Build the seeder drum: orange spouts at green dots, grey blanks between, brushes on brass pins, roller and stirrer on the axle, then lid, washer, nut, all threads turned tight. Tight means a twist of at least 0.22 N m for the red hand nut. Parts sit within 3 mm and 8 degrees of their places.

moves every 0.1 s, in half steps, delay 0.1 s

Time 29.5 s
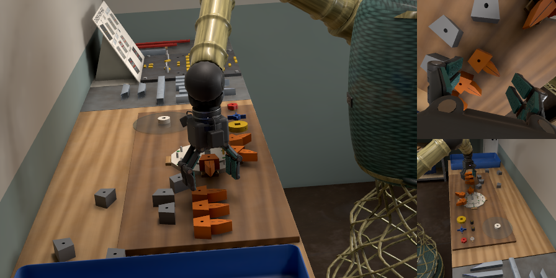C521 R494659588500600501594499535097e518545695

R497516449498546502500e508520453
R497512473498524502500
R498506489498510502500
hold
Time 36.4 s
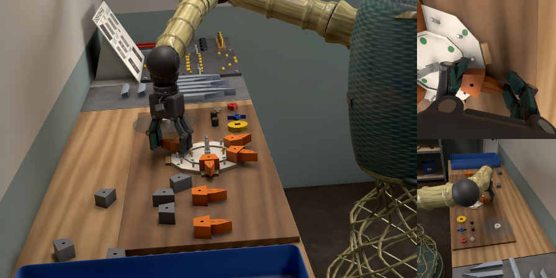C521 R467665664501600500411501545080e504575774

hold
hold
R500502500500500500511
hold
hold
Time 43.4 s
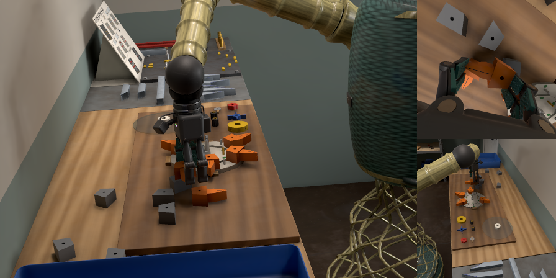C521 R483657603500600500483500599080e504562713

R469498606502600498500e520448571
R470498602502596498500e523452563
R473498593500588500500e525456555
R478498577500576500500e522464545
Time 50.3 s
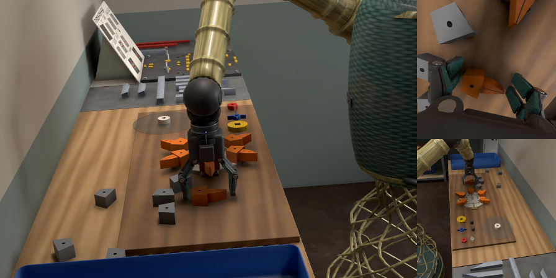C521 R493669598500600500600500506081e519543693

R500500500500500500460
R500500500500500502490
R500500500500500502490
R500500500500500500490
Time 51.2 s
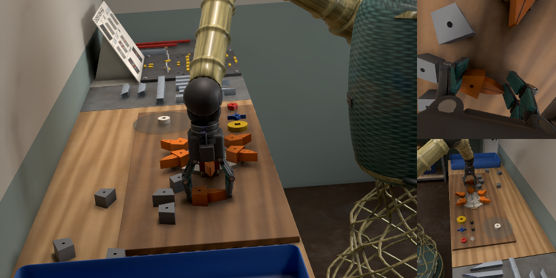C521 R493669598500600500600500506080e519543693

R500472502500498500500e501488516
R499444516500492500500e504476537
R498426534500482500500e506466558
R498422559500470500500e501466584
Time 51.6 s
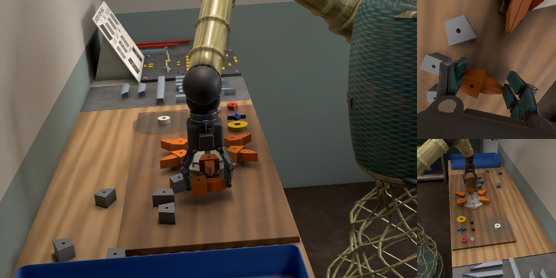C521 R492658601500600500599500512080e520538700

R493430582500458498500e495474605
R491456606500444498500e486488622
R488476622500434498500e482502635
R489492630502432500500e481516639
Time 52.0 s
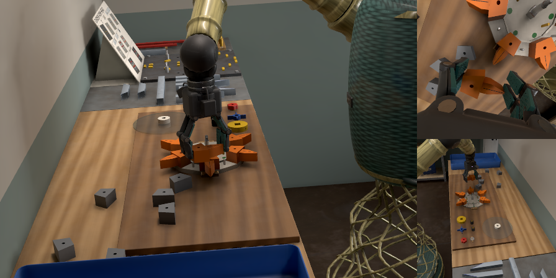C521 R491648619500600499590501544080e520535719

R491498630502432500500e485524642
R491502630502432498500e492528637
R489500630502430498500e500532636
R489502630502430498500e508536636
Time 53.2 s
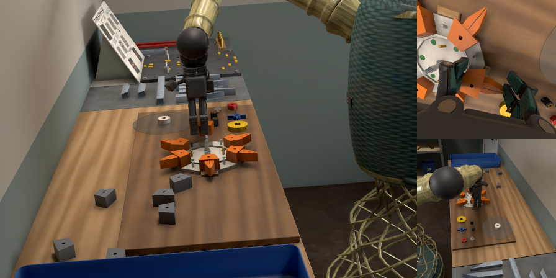C521 R486658682501600500494500600080e520554787

hold
R500500500
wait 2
R500502498
R501504496
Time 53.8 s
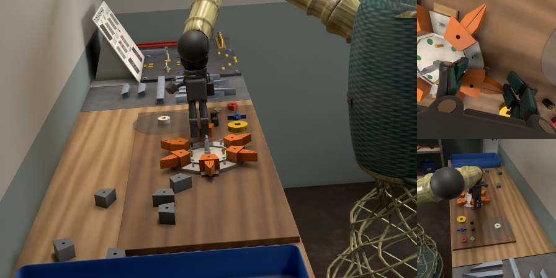C521 R486660682501600501495500600080e519555787

R501506496
R500508498
R500508500
R500510500
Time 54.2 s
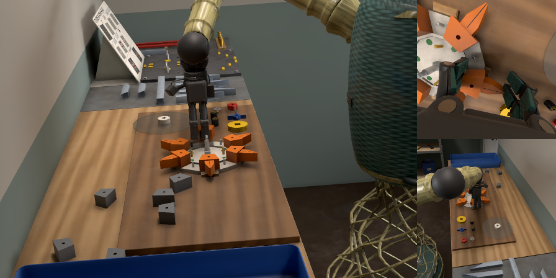C521 R486661681501600501495499600080e519555786

R500510500
R502512500
R502510500
R500508500
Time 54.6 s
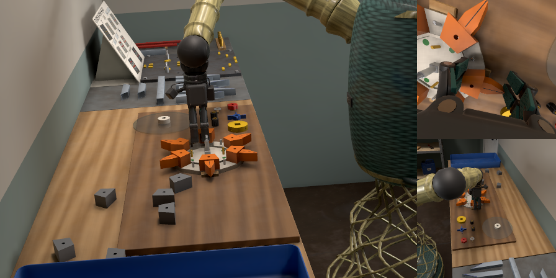C521 R486663681501600500495500600080e518556786

R500508502
R500510502
hold
hold
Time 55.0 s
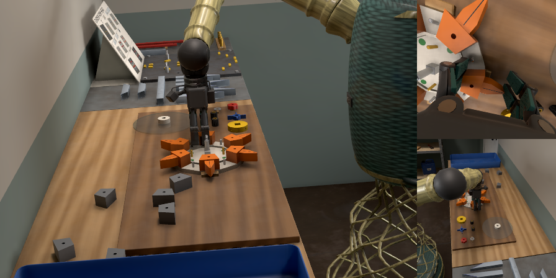C521 R486665681501600500495500600080e518557786

hold
R500500500
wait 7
R500500500500500500511
hold
hold
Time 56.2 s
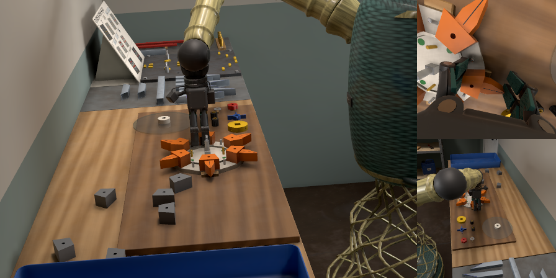C521 R486666681501600500495500600087e518557786

hold
R500496498
R500488500
R500474500
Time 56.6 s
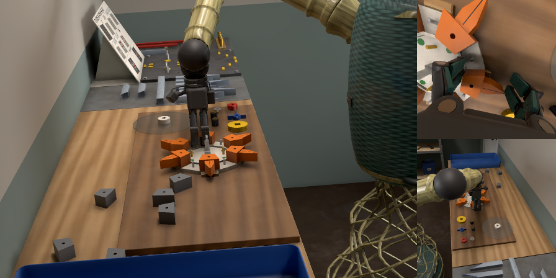C521 R486665681501600500495500600091e518557786

R500450498e515478505
R500434490e518472501
R495436473501500504500e511470486
R488450451501500506461e498472463
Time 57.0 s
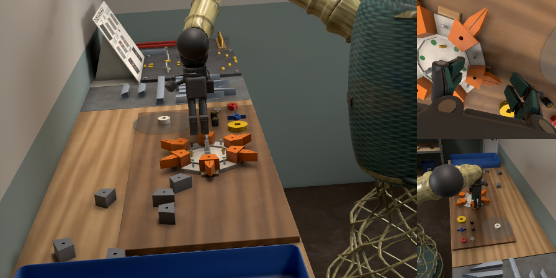C521 R486656681501600500495500600091e521552786

R482472428501502508500e485476438
R478490407500504512500e474482416
R475502390500504514500e470484397
R472506381499504516500e472486385
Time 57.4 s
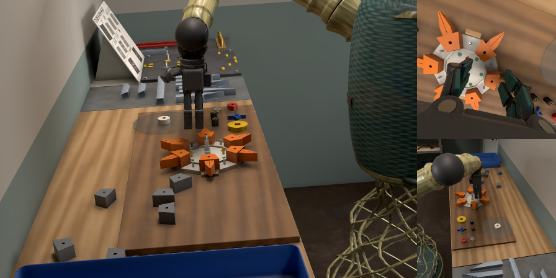C521 R482649664493600501497499600052e516547767

R471508377497506516500e475490380
R471510377497506516500e479496378
R471512377499504518500e484500375
R473514377499504518500e490504376
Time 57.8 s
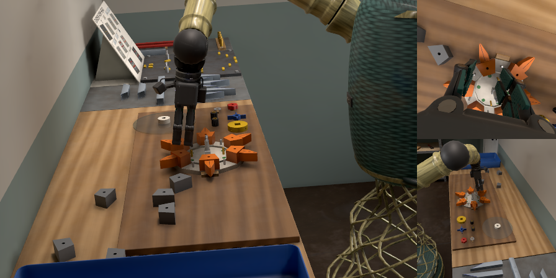C521 R476650641484599501500499600052e512545747

R473512377499504518500e494508375
R471512379499504518500e500510376
R472512385499504516500e505514383
R476512398500504514500e507518396
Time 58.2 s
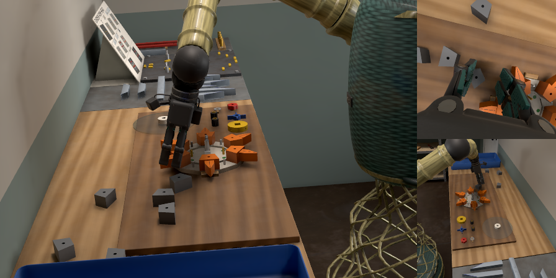C521 R470653615472596502503499600052e510547720

R482512420498502512500e507518418
R486510443498502510500e506514442
R490506466
R495502483499500504500
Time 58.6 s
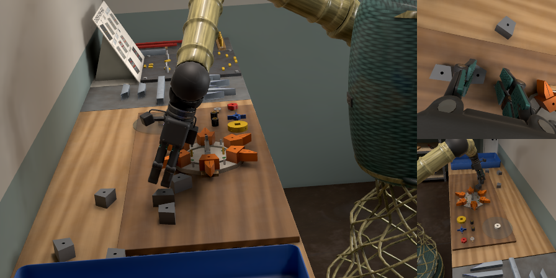C521 R466656596464593503506499600052e512552700

hold
R500500500
R500500500
hold
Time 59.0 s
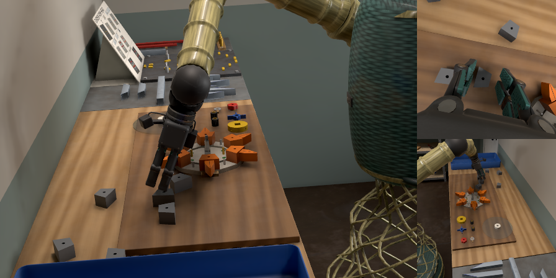C521 R465656594463593503506500600052e512552699

hold
R500506500
R500512498
R500522498
R500526498500498502500
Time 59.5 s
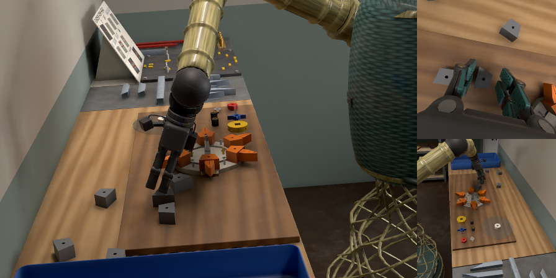C521 R465658594463593503506500600052e512552699

R500524500
R500516500
hold
hold
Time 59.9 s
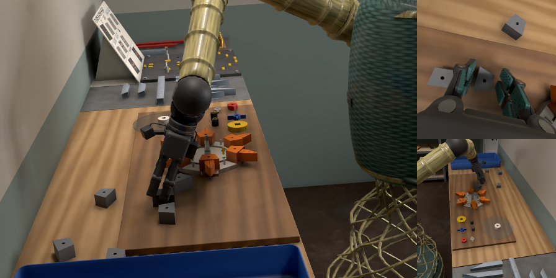C521 R465662594462593502505500600052e511554697

R500498500500500500460
R500500500500500500460
R500500500500500500460e495506505
hold
hold
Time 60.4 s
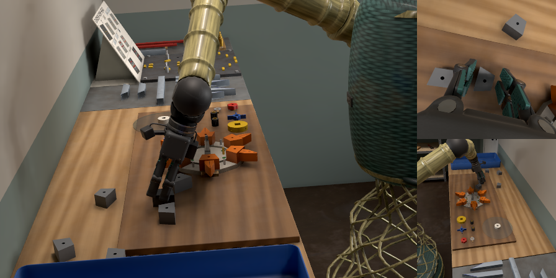C521 R465662594462593502505500600052e511554697

R502500500500500500460
R502500500500500500465
hold
hold
hold
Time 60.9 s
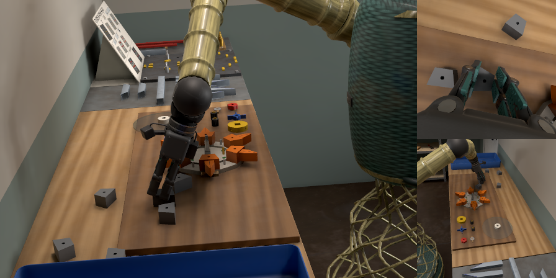C521 R465662594462593502505500600034e511555698

R500488500
R502474502500502500500
R506452513500504500500
R511438528500508500500e512462533
R517444552500514500500e514456547
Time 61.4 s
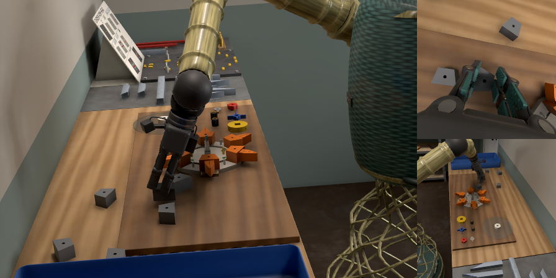C521 R466657595462593503506500600034e512551699

R525462574500520498500e517454554
R534480593500526500500e520450560
R539492609500530500500e523450565
R539498611500530498500e523456563
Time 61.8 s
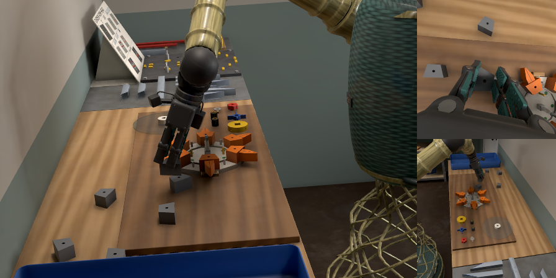C521 R471648610462592507520501598034e516541711

R536502606502530498500e522464559
R530502585502524498500e516472548
R523504563502518498500e512480533
R515506539502512498500e507490518
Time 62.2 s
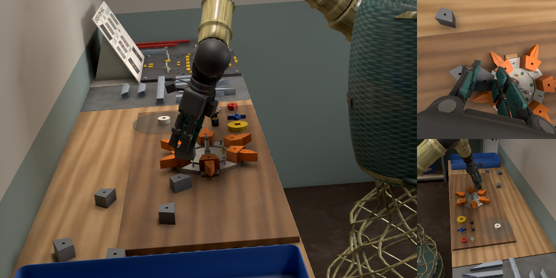C521 R479648633465592515541501591034e521531725

R509510520
R501506506500504500500
R500502500500502500500
hold
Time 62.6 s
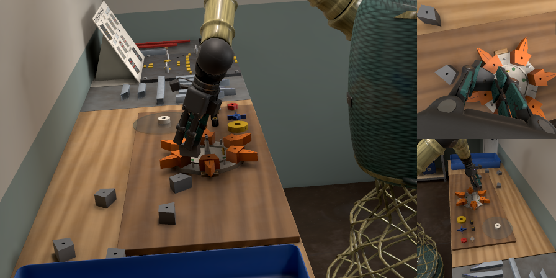C521 R481650637466592517545500589034e522531726

hold
hold
R498502502
R497504504
R497506504
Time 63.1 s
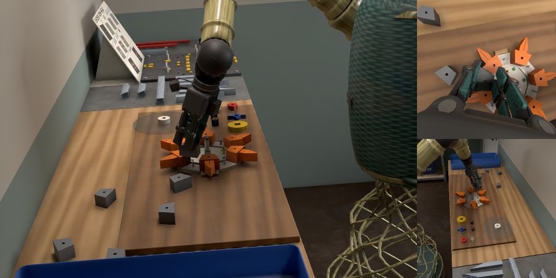C521 R480650637466592517545500589034e522531726

R500508500
R502510498
R502510500
R502508502
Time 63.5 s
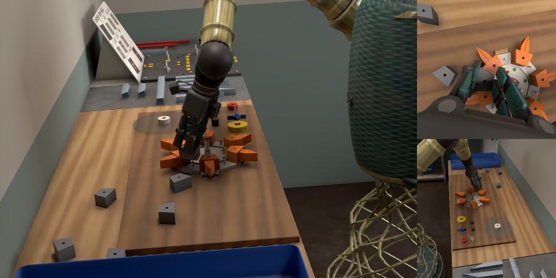C521 R480652638466592517545500589034e521532725

R501508504
R503508505
R504508503e494506501
R502508502e494506501
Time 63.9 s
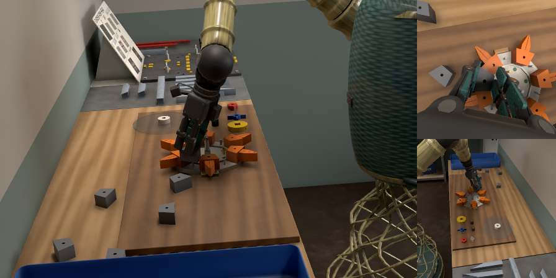C521 R481654638466592517545500589034e521532725

R502510502e496506499
R502510502
R500508500
R500508500
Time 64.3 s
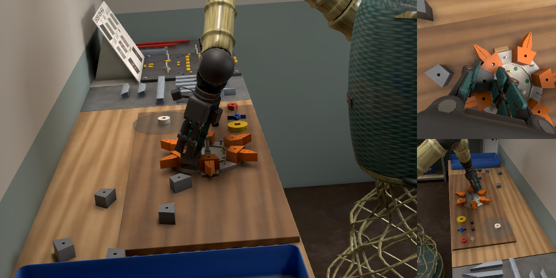C521 R481656639466592517545500589034e520533725

R500510500
R500510500
R500510500
R500510498
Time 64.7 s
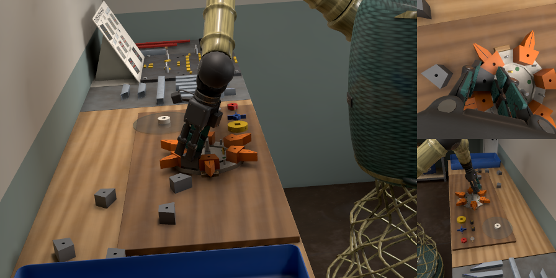C521 R481658639466592517545500589034e519534724

R500508498
R500504500
hold
hold
R500500500
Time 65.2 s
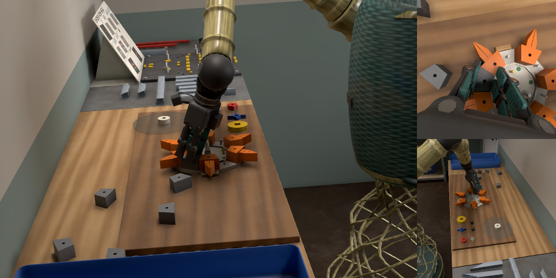C521 R481659639466593517545500589034e519534724

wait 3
R500500500500500500510
R500500500500500500509
hold
hold
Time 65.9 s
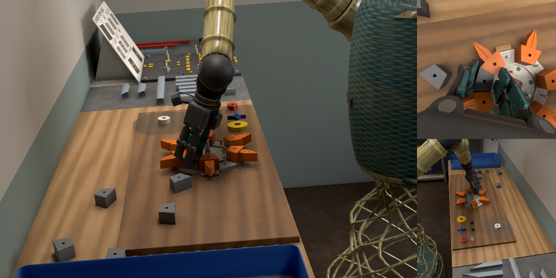C521 R481659639466593517545500589043e519534724

R500496498
R502488498
R500476498500498500500
R499460494502490500500
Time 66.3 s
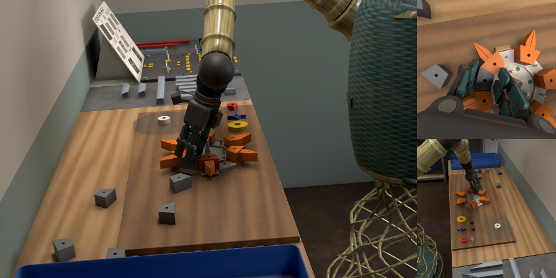C521 R481658639466593517545500589043e520534724

R495456485502480500500e507490519
R491472470500464500500e494506521
R486494455498446500509e482520519
R482510440500426500500e470536519
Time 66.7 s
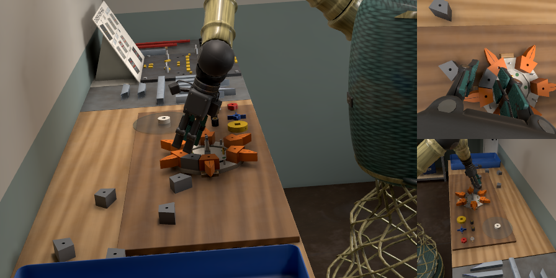C521 R479651634463592510525500597043e521532727

R480514431500416500500e462550522
R480518431500414500500e457560523
R481516438498422500500e460560521
R487516449498436500500e467554516
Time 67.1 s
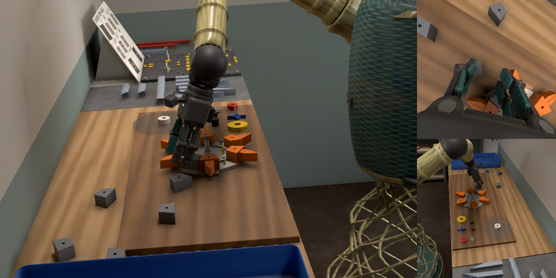C521 R475654618466593486460499592052e511545732

R491512462498454500500e474544512
R496508479500474500500e484528507
R497504491500488500500
hold
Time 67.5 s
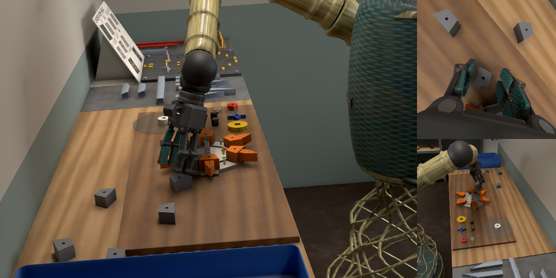C521 R473656613470593478440500580052e508551733

hold
R500506498
R500512498
R500520498
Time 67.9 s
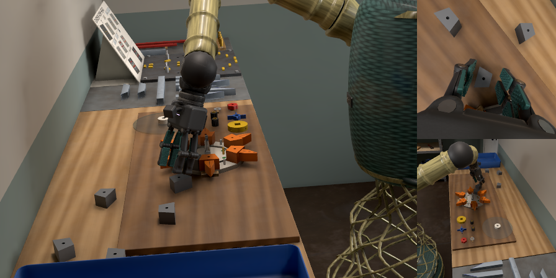C521 R473657612471593478440500580052e507552733

R500526498498498502500
R500524498
R500516500500500500500
hold
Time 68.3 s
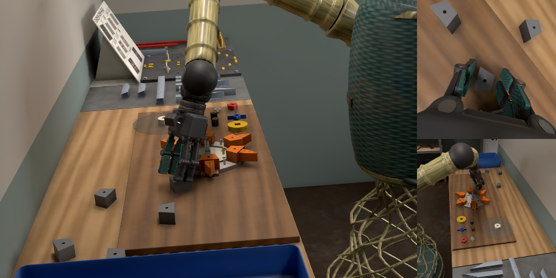C521 R473662612470593477439500579052e506554731

hold
R502500500500500500460
R502500500500500500460
R500500500500500500460
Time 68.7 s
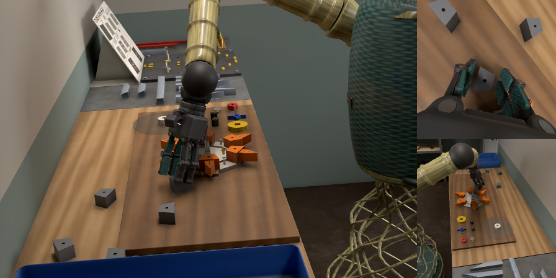C521 R474662612470593477439500579046e506554731

R500498500500500500464
hold
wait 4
R502488500e501498506
R506470503e506490513
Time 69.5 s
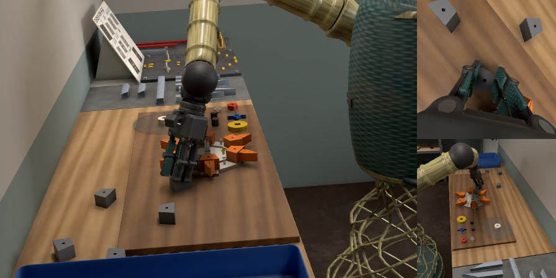C521 R474662612470593477439500579034e506554732

R518446515500502500500e516470525
R533432530e526454539
R554438548500504500500e534448551
R570458561500506500500e536450557
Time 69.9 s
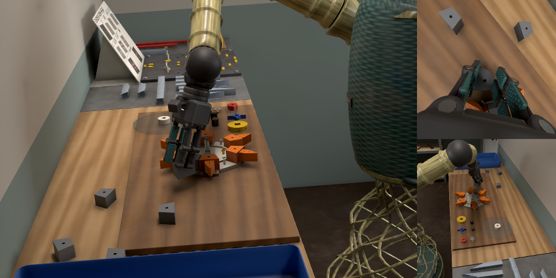C521 R477652616470593477440500580034e510548737

R583478570500506500500e538454560
R585496572500506500500e535462555
R574510564e527474543
R554518548502504498500e515486527
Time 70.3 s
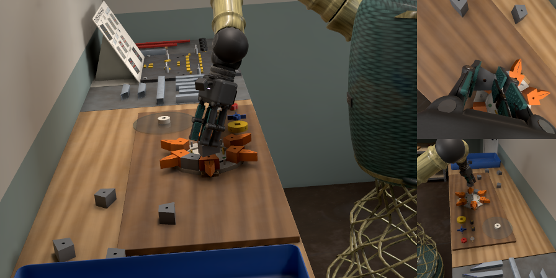C521 R494646630468592478443500582034e518538749

R533518530
R518514515
R507506505
hold
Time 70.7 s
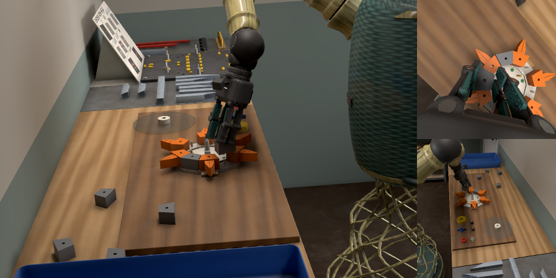C521 R502650637468592479445500583034e520536753

hold
hold
R500500498
R500502498500500498500
R502506498
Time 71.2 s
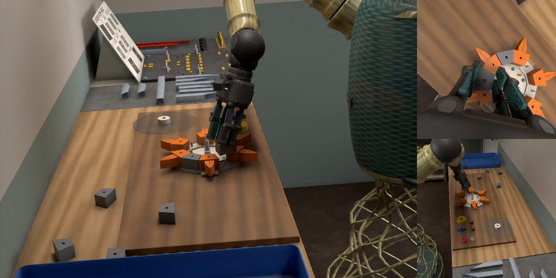C521 R502650637468593479445500583034e520536753

R502510498
R500510500
R500510500
R500510502
